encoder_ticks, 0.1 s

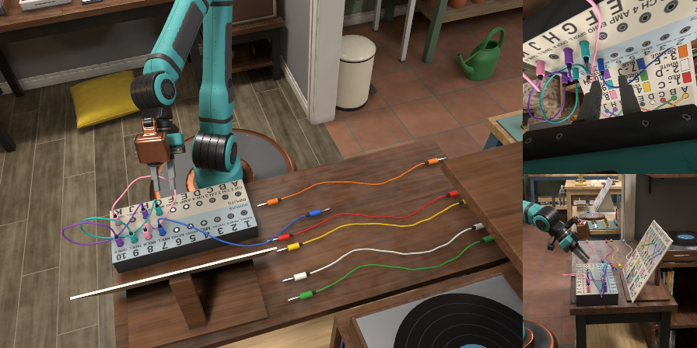R joints 11 -32 134 21 38 -29, 479 -28 940, 68 9 -73, -13 99 1, 26. Camera 1148 280 1726, -67 -7 -74, -5 100 -6
2168,1685,3568,2283,2482,1713,26

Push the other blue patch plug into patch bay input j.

2048,1694,3520,2058,2559,2042,26
